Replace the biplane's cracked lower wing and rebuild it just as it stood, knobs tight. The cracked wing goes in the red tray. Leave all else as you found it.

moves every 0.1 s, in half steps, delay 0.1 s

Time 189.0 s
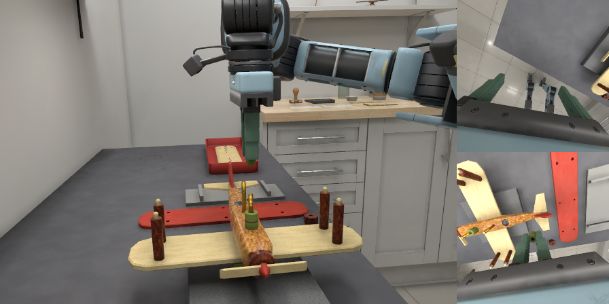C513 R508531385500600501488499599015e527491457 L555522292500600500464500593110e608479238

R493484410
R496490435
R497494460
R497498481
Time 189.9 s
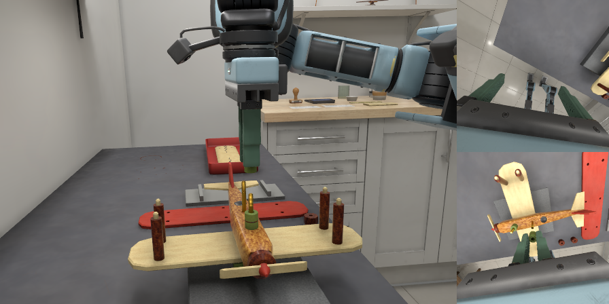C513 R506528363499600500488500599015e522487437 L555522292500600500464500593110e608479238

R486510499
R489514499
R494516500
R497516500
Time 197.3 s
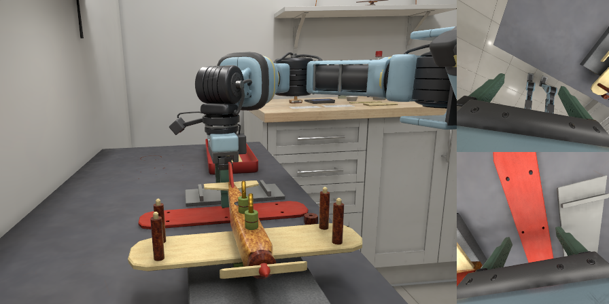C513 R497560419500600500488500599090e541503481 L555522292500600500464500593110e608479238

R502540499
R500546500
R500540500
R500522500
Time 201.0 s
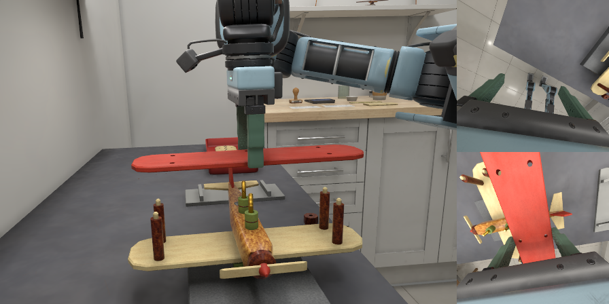C513 R507530378500600500488500599074e525490451 L555522292500600500464500593110e608479238

R497498463
R493500440
R491500426
R492500427e490486434
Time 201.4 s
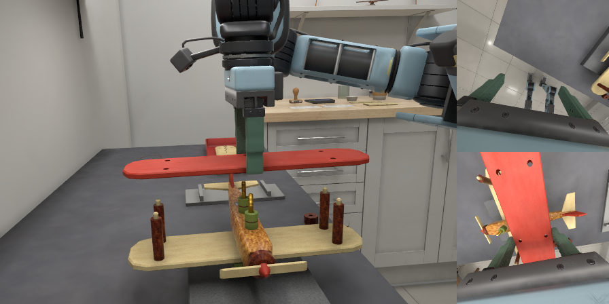C513 R506530368500600500488500599074e523489443 L555522292500600500464500593110e608479238

R496502440500502503500e494488444
R497504463
R497512484
R497516497
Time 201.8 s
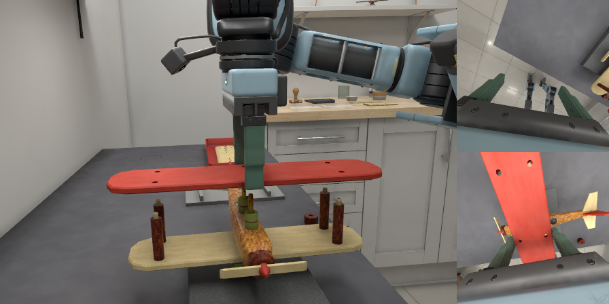C513 R505531357499600501489499599074e521487431 L555522292500600500464500593110e608479238

R500516500
R501516502
R500516500
R500510500
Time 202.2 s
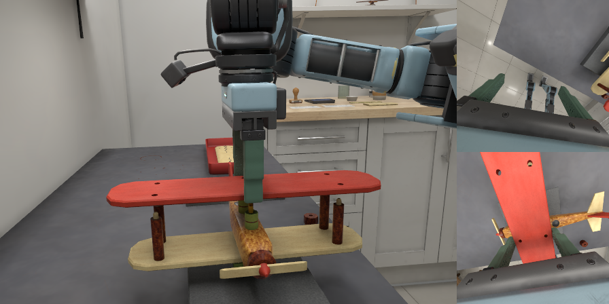C513 R505535357499600501489499599074e521489431 L555522292500600500464500593110e608479238

hold
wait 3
R500502500
R500508500500498500500
R500512500
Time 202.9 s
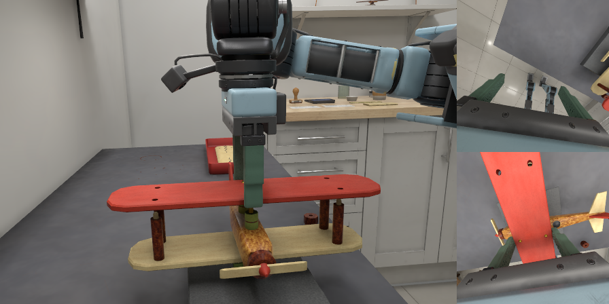C513 R505536357499600500489499599074e520490431 L555522292500600500464500593110e608479238

R500510500
R500506500
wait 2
R500504503
hold
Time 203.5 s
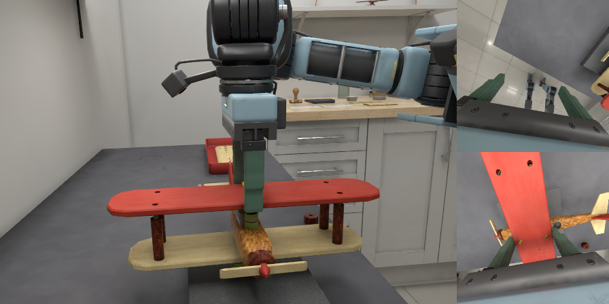C513 R505537357499600500488499599074e520491431 L555522292500600500464500593110e608479238

R500502503
R500498503
R501500502500502500500
R500502500
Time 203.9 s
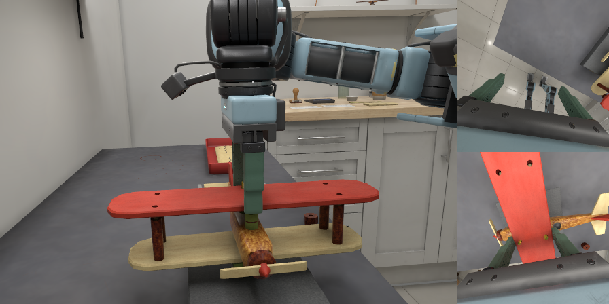C513 R505538357499600500488500599074e520491432 L555522292500600500464500593110e608479238

hold
hold
hold
R500504500
R500508500
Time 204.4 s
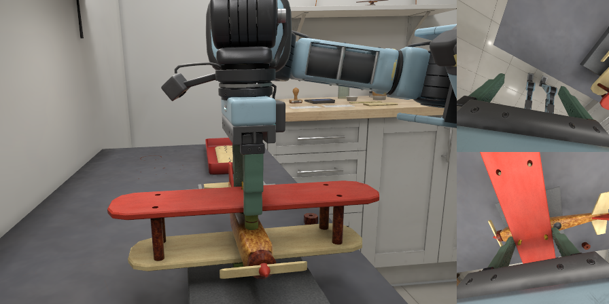C513 R505538357499600500489500599074e520491432 L555522292500600500464500593110e608479238

hold
hold
hold
R500502500500500500512
hold
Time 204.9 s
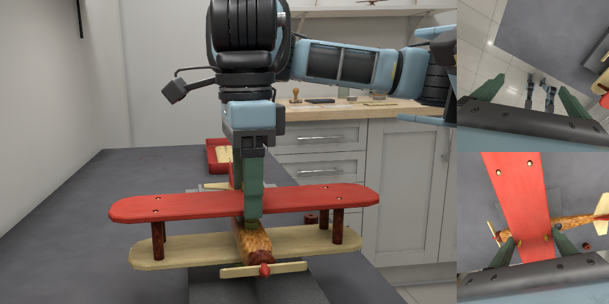C513 R505539357500600500488500599074e520492432 L555522292500600500464500593110e608479238

hold
hold
R500492500
R500476500
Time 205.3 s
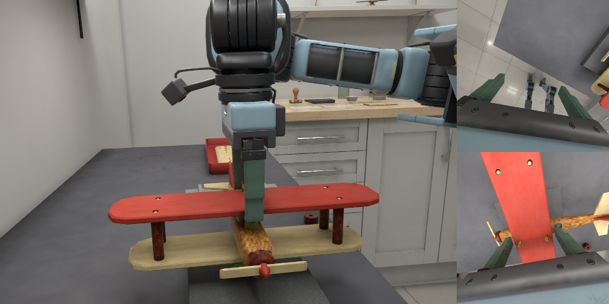C513 R505540357500600501488499599086e520492432 L555522292500600500464500593110e608479238

R504464502
R513460512
R528468529
R548486551
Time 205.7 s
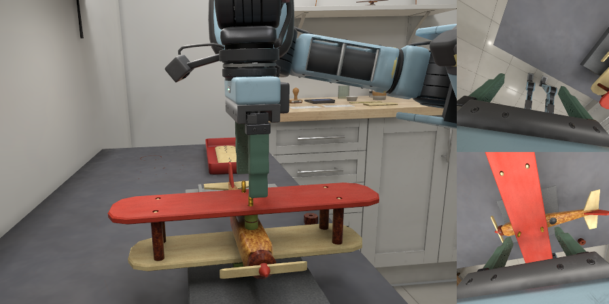C513 R507532359499600500488500599086e521489432 L555522292500600500464500593110e608479238

R565504568500500500460
R575512580500500500460e521504585
R580514582500500497460e527502585
R582516585500500497464
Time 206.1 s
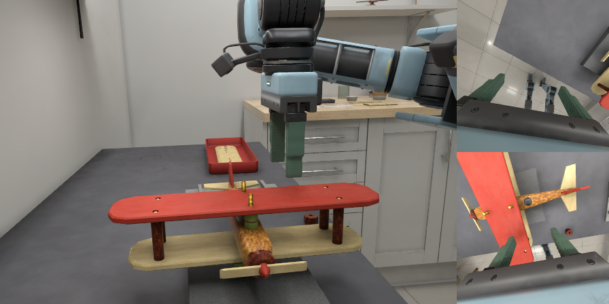C513 R521533374499600500488500599065e524489448 L555523292501600500464500593110e608479238

R577530579
R562560565
R544582544
R523594523
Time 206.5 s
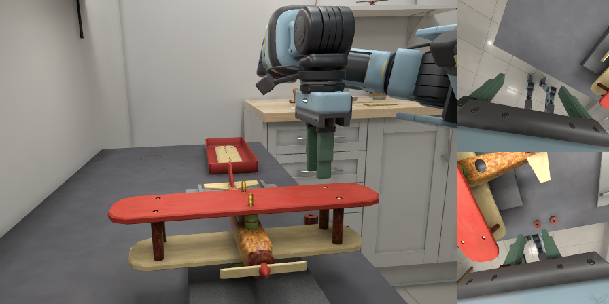C513 R536542390499600500488500599036e531493465 L555522292500600500464500593110e608479238

R507588508e502536511
R501564502
R501538502
R500516500
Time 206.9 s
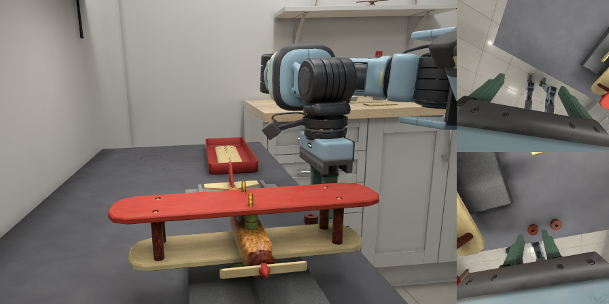C513 R538559392500600500488500599036e532501468 L555522292500600500464500593110e608479238

R500504500
hold
hold
R500516500500492500500
R500532500500486500500
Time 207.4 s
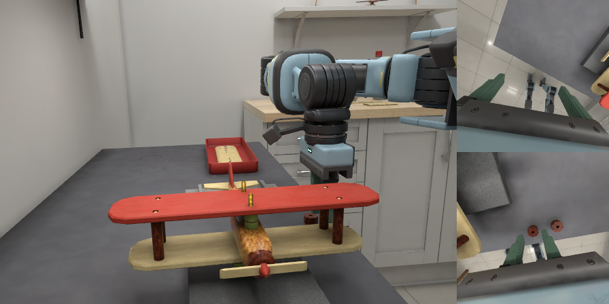C513 R538560392500600500488500599036e532502468 L555522292500600500464500593110e608479238

R500540500500490500500
R500536500
R500522500
hold
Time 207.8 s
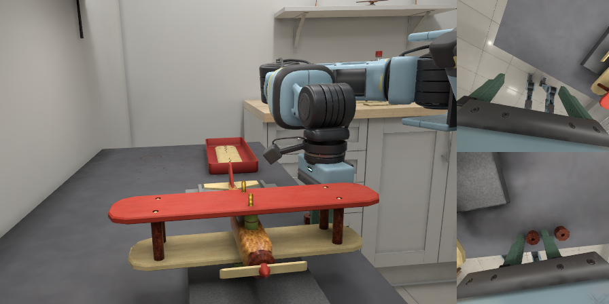C513 R538568392500600500482500598036e531506468 L555522292500600500464500593110e608479238

hold
R502500499500500500484
hold
R500500500
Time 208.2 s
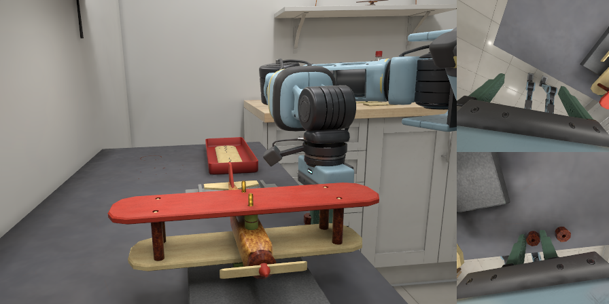C513 R538568392500600500482500598025e531507468 L555522292500600500464500593110e608479238

hold
hold
R500500500500500500494
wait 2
R500480500
R500454500500498500500
R497424497500490500500e500462497
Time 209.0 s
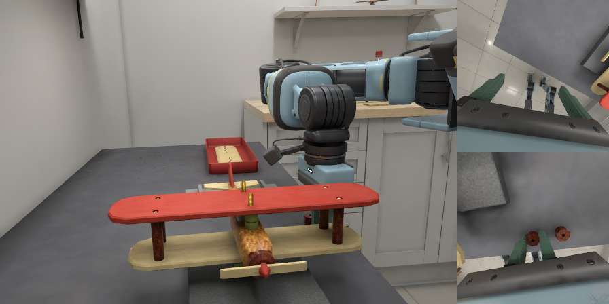C513 R538568392500600500482500598025e531506468 L555522292500600500464500593110e608479238

R491402489500478500500e496450490
R480396477500452500500e490450477 Le502500499
R473406466500424500500e485454465
R467432460501408502500
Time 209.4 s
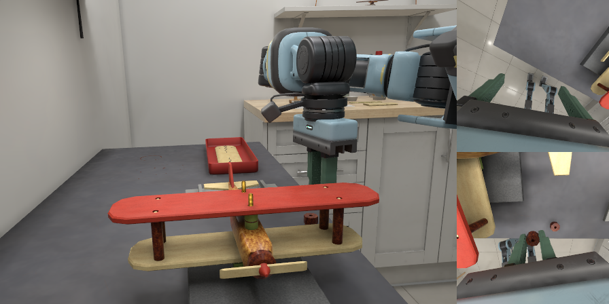C513 R536547389500600500462500593025e530497466 L555522292500600500464500593110e608479238

R465458457501402502500
R463474455500400500500
R462480453500400500500
R462482453500400500500e482500452
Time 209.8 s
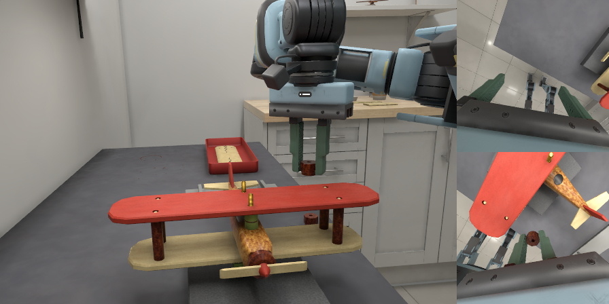C513 R528536380500600500410500544025e526493455 L555522292501600500464500593110e608479238

R463482455500398500500e486494457
R463480455498398501500
R463480455498400501500
R463482455501398502500
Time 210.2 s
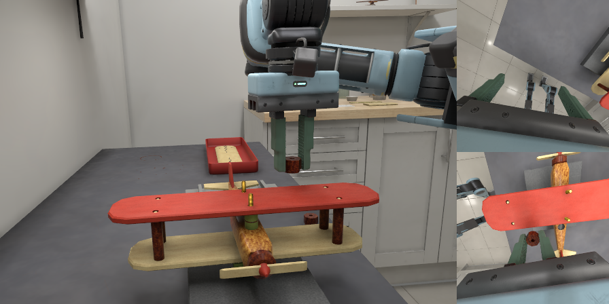C513 R520532370500600500405500469025e522492444 L555522292501600500464500593110e608479238

R463482455501400502500e492494451
R462480456500400500500e493494450
R462480456500398500500e495496449
R463482455500398500500e498492449
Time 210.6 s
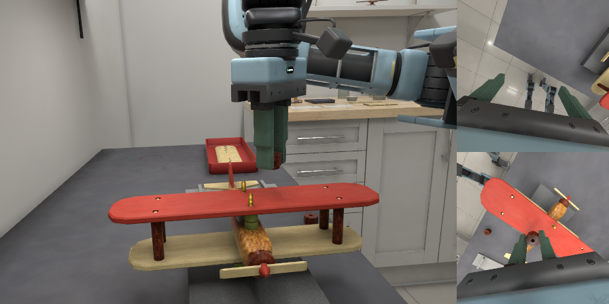C513 R512527360500600500453500412025e520492433 L555522292500600500464500593110e608479238

R465484457498400501500e500488455
R471500464498402501500e504474465
R480518475501410502500e506474479
R489526488501432502500e502494493
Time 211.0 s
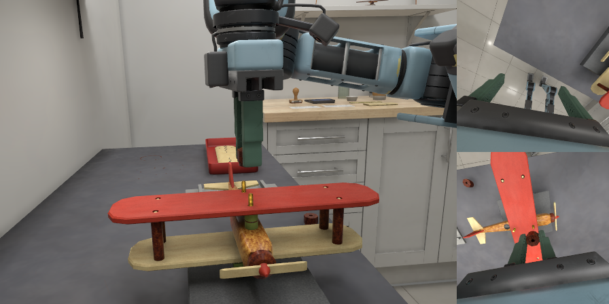C513 R504525350500600500526500404025e520488423 L555522292500600500464500593110e608479238

R496524495498458501500
R498516501500480500500
R501506502500494500500
hold
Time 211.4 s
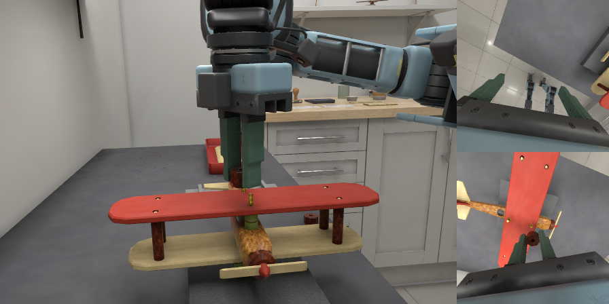C513 R503530349499600501559501419025e520489422 L555522292500600500464500593110e608479238

hold
R508500506
R516504512
R515510511
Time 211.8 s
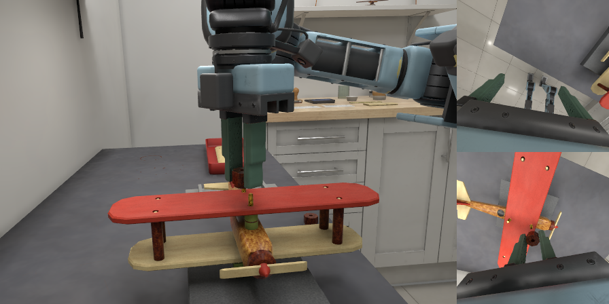C513 R504530349499600500559501419025e520489423 L555522292500600500464500593110e608479238

R507516505
R501520502
R500520500
R500518500
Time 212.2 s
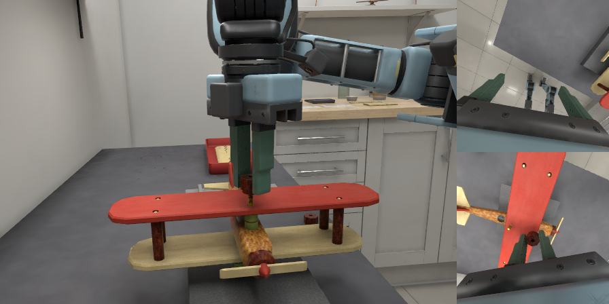C513 R506533351499600500559501419025e520490425 L555522292500600500464500593110e608479238

R500516500
R502510499
R502504499
hold
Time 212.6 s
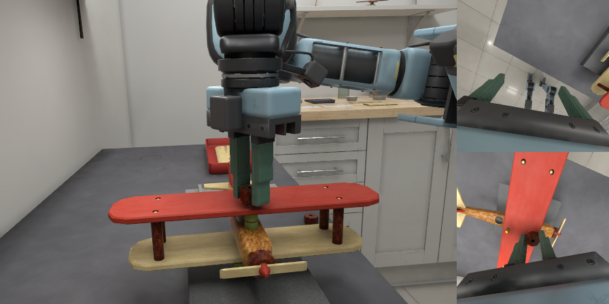C513 R505536351499600500559501419025e520492425 L555522292500600500464500593110e608479238

hold
R502504499500548500490
R502504499499598498500
R502504499499616498500e502490499
R502504499500616500500
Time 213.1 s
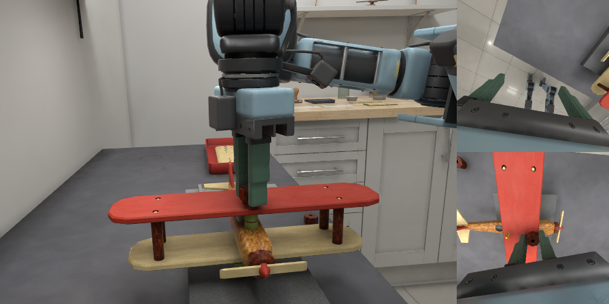C513 R506536351499600500527500404024e520492425 L555522292500600500464500593110e608479238

R502504499500616500500
R502504499499618498500
R502504499500616500500e503490503
R500504500500616500500
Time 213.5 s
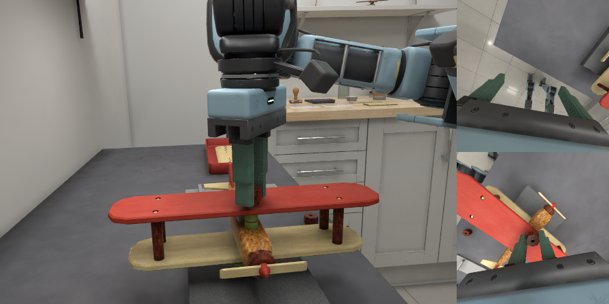C513 R506536351499600501452500412024e520490425 L555522292500600500464500593110e608479238

R500504500498616501500
R500504500498618501500
R502504499498618501500e503486500
R503504500498616501500
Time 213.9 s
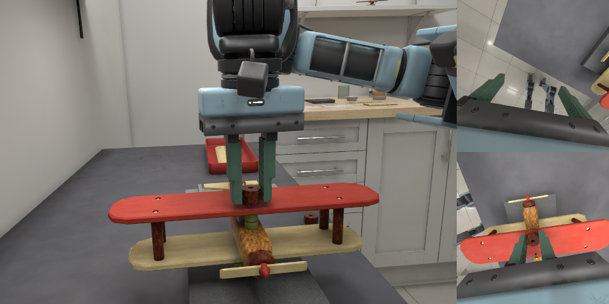C513 R505536351499600501400499492024e521488425 L555522292500600500464500593110e608479238

R503504500500616500500
R503504500500616500500
R503504500500616500500e504484499
R503504500500616500500
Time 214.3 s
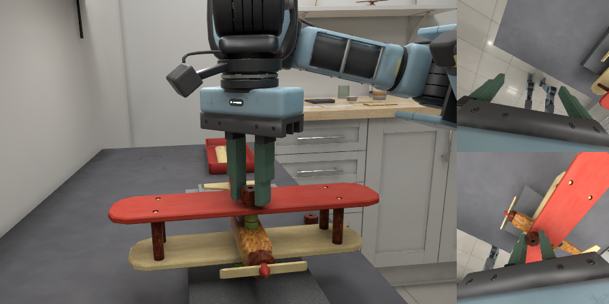C513 R505536351499600500430499571024e521485425 L555522292500600500464500593110e608479238

R503504500500616500500
R503504500500616500500
R503504500500616500500e504484499
R503504500500616500500
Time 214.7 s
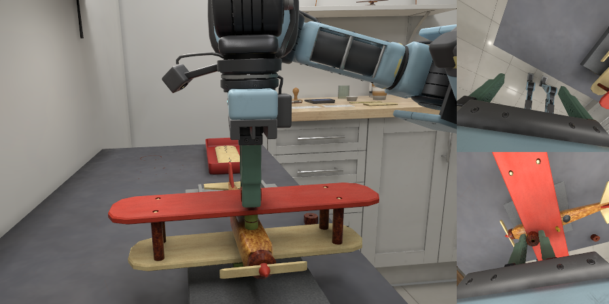C513 R505536351499600501510500599024e522482425 L555522292500600500464500593110e608479238

R502504499500616500500
R502504499500608500500
R502504499500570500500
hold
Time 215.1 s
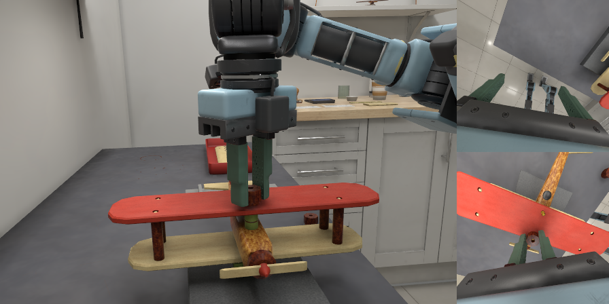C513 R505536351500600501581500558024e523479425 L555522292500600500464500593110e608479238

hold
hold
R502504499498500501510
R502504499498500501509
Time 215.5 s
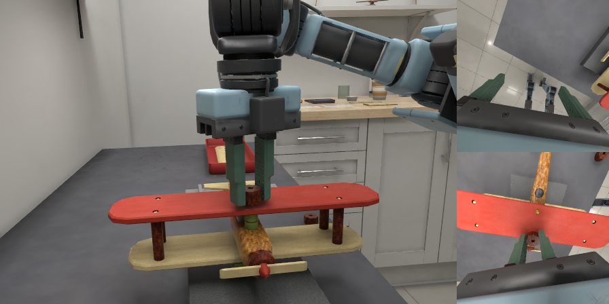C513 R505536351500600501587500549024e523478425 L555522292500600500464500593110e608479238

hold
hold
R500500500500476500500
R500500500502430499500e499504498
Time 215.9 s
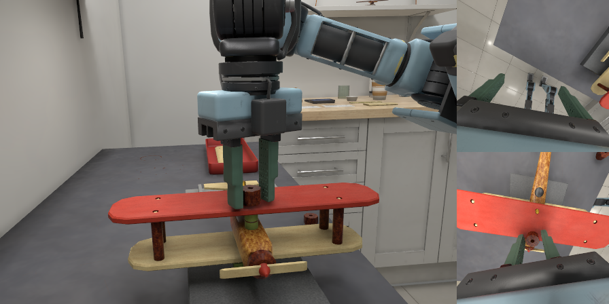C513 R506537351499600500587500549033e523478425 L555522292500600500464500593110e608479238

R500500500502398499500
R500498500500390500500
R500500500500390500500
R500500500500390500500
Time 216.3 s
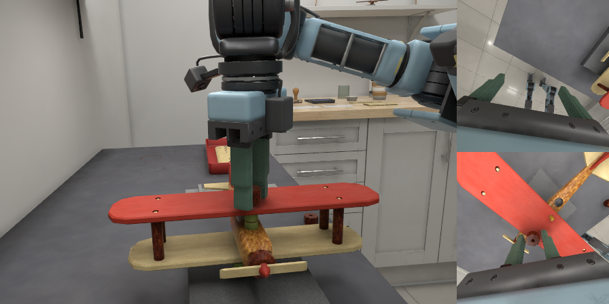C513 R506536351499600501538500592033e522481425 L555522292500600500464500593110e608479238

R500500500500390500500e498506501
R500500500500390500500
R500498500500390500500
R500500500500388500500
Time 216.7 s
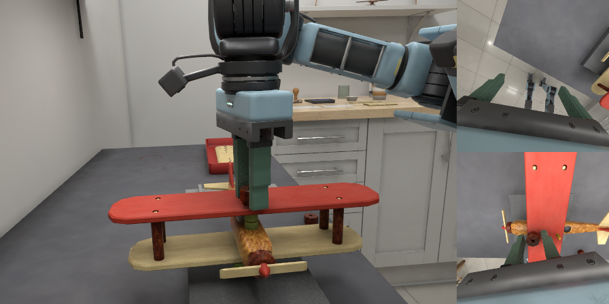C513 R506536351499600500457500590033e522483426 L555522292501600500464500593110e608479238

R500500500500388500500
R500500500503390500500
R502500499501390502500e499506498
R502500499500390500500
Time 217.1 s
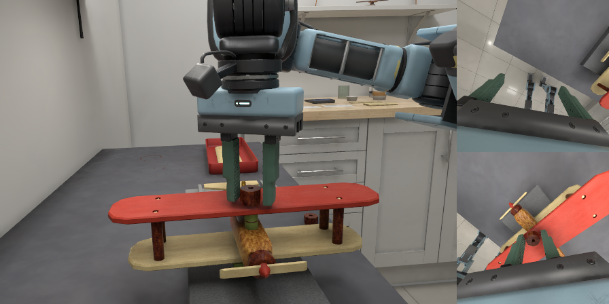C513 R506536351499600500404499527033e521487425 L555522292500600500464500593110e608479238

R500500500502388499500
R498500501502388499500
R500500500500388500500e499504498
R500500500500390500500
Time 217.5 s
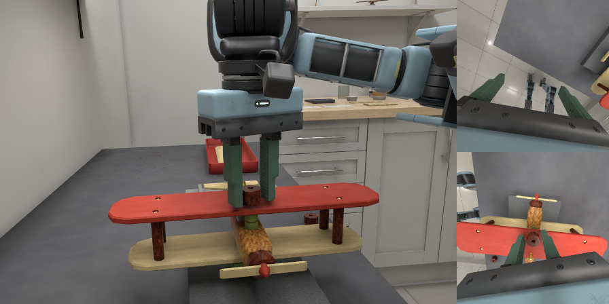C513 R506536351500600501416500446033e520489425 L555522292500600500464500593110e608479238

R500500500500388500500
R500500500502388499500
R500500500502388499500
R500500500500390500500e499506498
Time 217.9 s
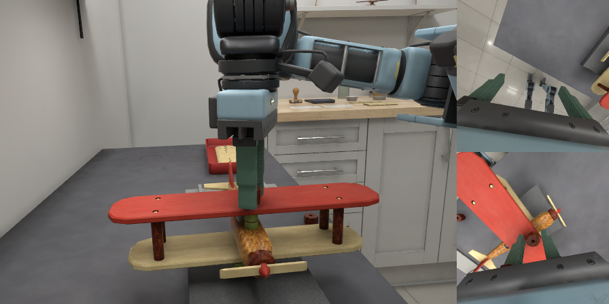C513 R506536351500600500484500401033e520491425 L555522292500600500464500593110e608479238

R500500500500388500500
R500500500500388500500
R500500500500390500500
R500498500500390500500e499502498
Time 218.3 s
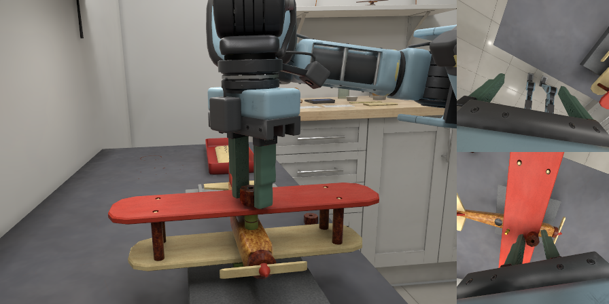C513 R506536351500600500564500423033e520493425 L555522292500600500464500593110e608479238

R500500500503414500500
R500500500501460502500
R500500500500490500500
R500500500
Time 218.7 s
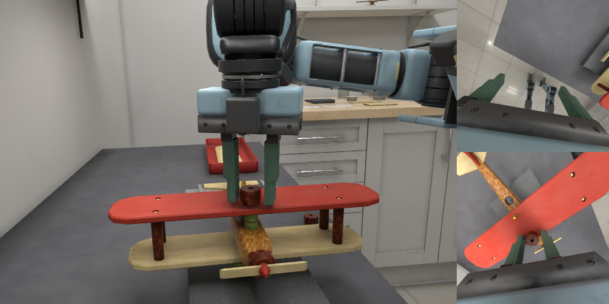C513 R506536351499600501596501472033e520493425 L555522292500600500464500593110e608479238

hold
R500500500500500500467
R500500500
hold
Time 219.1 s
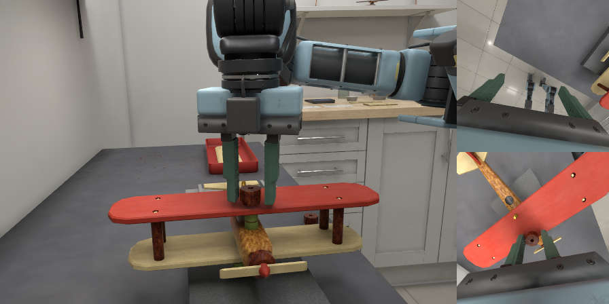C513 R506536351500600501596501473028e520493425 L555522292500600500464500593110e608479238

hold
R502500499500526500500
R502500499500570500500
R502500499500600500500
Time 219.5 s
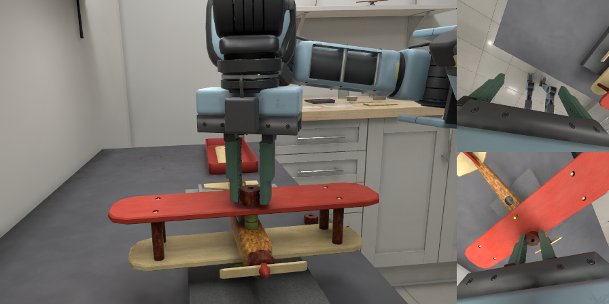C513 R505536351499600501594501465025e520493425 L555522292500600500464500593110e608479238

R502500499498612501500e503488503
R502500499498612501500
R502500499500612500500
R502500499500612500500
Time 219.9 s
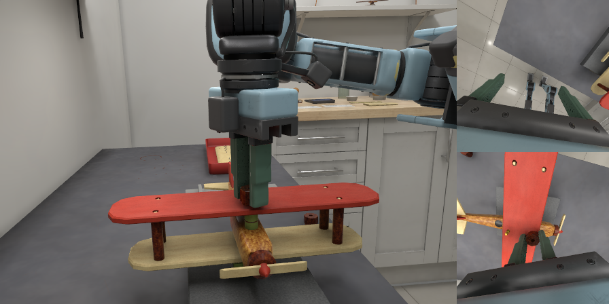C513 R505536351499600501541501409025e520492425 L555522292501600500464500593110e608479238

R502500499498610501500
R502500499498612501500e503486503
R502500499498614501500
R502500499498614501500
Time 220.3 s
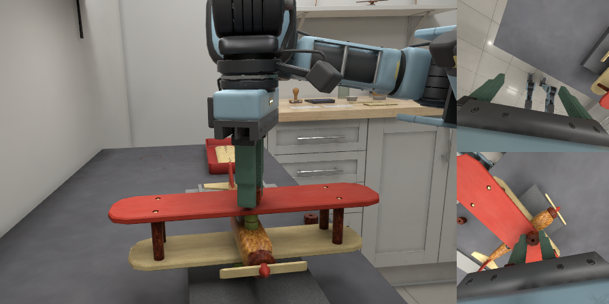C513 R505536351500600501459501409025e520490425 L555522292500600500464500593110e608479238

R502500499498612501500
R502500499498612501500e503490503
R502500499498612501500
R502500499498612501500
